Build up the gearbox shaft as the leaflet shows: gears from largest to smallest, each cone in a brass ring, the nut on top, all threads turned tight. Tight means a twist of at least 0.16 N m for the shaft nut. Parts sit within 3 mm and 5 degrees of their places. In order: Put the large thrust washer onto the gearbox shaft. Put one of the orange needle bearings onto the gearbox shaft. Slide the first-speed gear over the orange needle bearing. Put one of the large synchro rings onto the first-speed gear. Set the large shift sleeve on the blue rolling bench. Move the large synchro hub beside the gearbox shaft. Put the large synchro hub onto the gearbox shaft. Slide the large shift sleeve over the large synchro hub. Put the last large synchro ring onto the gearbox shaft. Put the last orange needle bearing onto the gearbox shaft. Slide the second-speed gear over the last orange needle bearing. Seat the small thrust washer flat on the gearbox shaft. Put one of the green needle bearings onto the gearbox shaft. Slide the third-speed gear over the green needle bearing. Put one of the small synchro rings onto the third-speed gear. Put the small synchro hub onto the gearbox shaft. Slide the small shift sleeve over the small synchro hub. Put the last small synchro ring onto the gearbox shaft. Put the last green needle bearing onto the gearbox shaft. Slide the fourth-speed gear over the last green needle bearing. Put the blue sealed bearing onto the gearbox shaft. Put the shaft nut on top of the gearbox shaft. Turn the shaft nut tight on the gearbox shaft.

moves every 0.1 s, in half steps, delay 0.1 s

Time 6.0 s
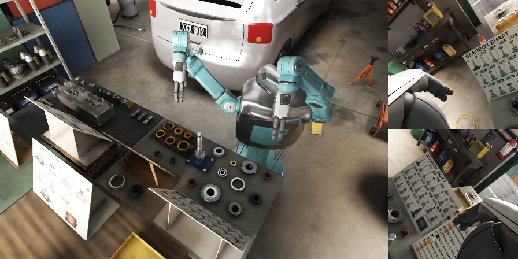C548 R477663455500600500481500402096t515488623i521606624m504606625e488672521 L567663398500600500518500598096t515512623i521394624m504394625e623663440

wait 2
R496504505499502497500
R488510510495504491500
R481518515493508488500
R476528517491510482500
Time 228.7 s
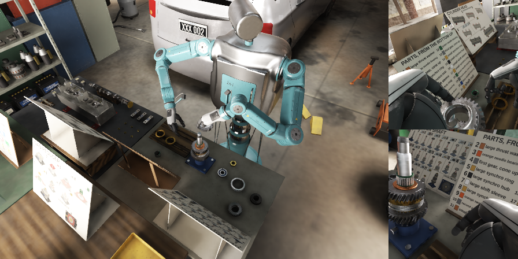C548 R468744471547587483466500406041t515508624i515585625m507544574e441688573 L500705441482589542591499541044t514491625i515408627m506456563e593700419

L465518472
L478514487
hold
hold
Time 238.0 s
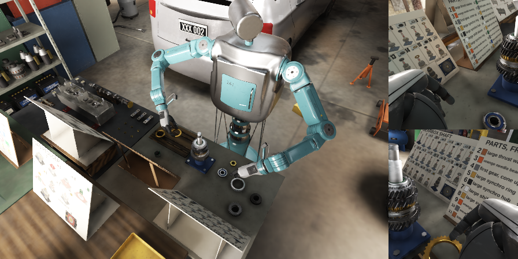C548 R461738464548587489477500403028t515517625i515575626m507545564e438686565 L541744400479586546591500542045t515494625i515412626m506457574e634704426

R552414457
R552412457500502500500
R552414457
R554418453500502500500e494492426
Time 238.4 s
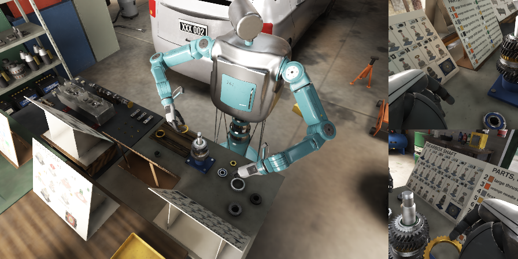C548 R472720455549587488476500403028t515517625i515575626m507545564e437687555 L541744400479586546591500542045t515494625i515412626m506457574e634704426

R559426449
R563446449498502499500
R560474449
R552498457
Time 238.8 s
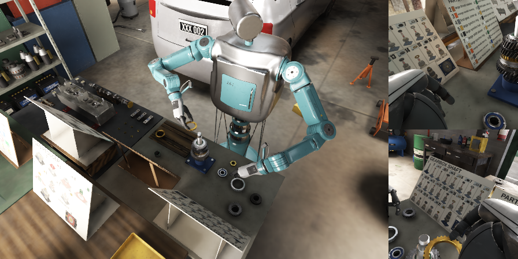C548 R484706445548587487474500403028t515517625i515575626m507545564e437686539 L541744400479586546591500542045t515494625i515412626m506457574e634704426

R541514467
R526516479
R512510490
hold
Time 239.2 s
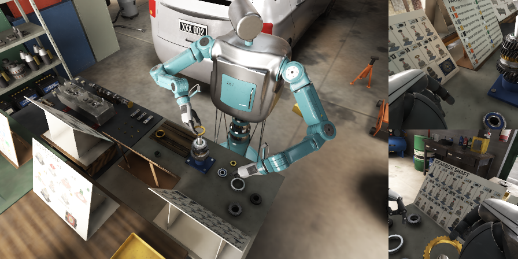C548 R493707438549586487474500403028t515517625i515575626m507545564e441689528 L541744400479586546591500542045t515494625i515412626m506457574e634704426

hold
hold
R499510502
R497526501
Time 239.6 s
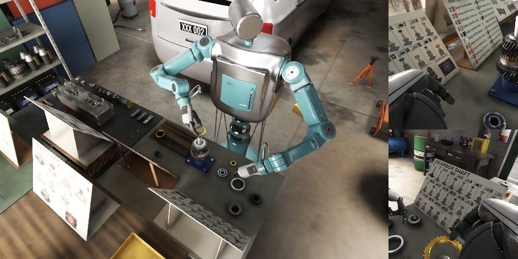C548 R494707438549586487474500403028t515517625i515575626m507545564e441689528 L541744400479586546591500542045t515494625i515412626m506457574e634704426

R497546501
R500562500
R500568500
R500566500
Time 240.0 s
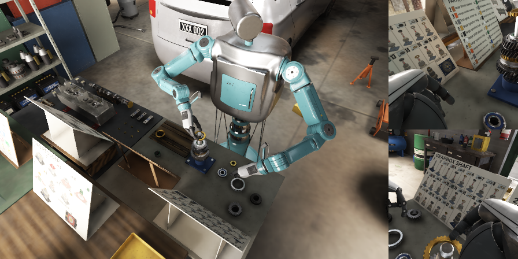C548 R493718438549586487474500403028t515517625i515575626m507545564e442693530 L541744400479586546591500542045t515494625i515412626m506457574e634704426

R500552500
R500534500e504508506
R500522500
R499516502
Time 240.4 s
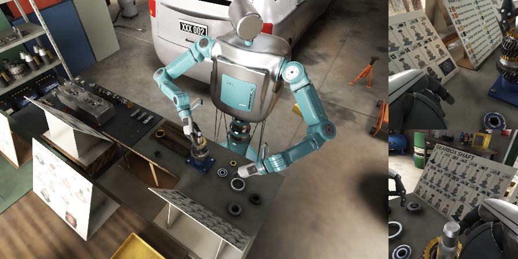C548 R493728438549586487474500403028t515517625i515575626m507545564e444697533 L541744400479586546591500542045t515494625i515412626m506457574e634704426

R499510502
hold
R500504500502500501500
hold
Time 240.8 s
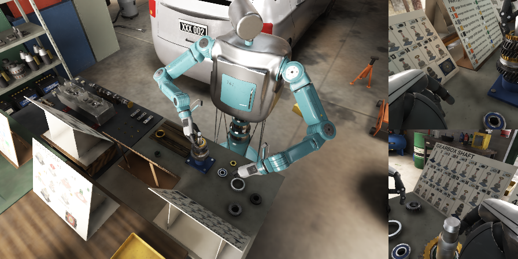C548 R493729438549586487474500403028t515517625i515575626m507545564e444698533 L541744400479586546591500542045t515494625i515412626m506457574e634704426

hold
Rt502523495i503478494
Rt500511498i501490498m500499504
Rt500497500i500504500m499499509
Rt499493500i499509500m499499509
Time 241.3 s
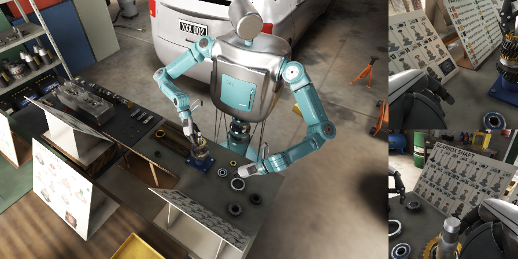C548 R493729438548587487474500403028t516517624i516575625m507544566e444698533 L541744400479586546591500542045t515494625i515412626m506457574e634704426

Rt499491500i499510500m500500506
Rt500491500i500508500
Rt500496500i500502500
Rt500500499
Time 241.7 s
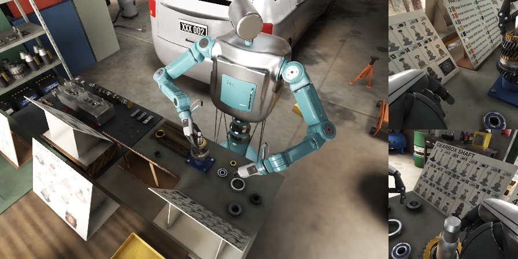C548 R493729438548587487474500403041t515509625i515585626m506543574e444698533 L541744400479586546591500542045t515494625i515412626m506457574e634704426

Rt500502500i500499500
hold
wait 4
R489482504 L515508487
R474466507 L533518474
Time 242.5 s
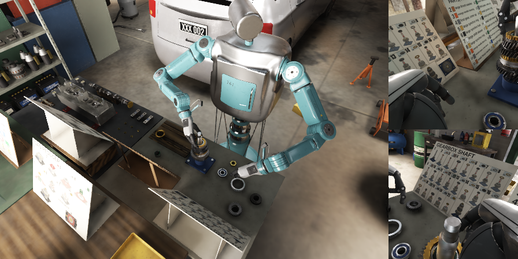C548 R493729438548587487474500403040t515509624i515585626m506543574e444698533 L541744400479586546591500542045t515494625i515412626m506457574e634704426

R451454514 L551528460e517490502
R436458522 L561534452
R426476537500502500500 L568536447
R427500553 L568538447
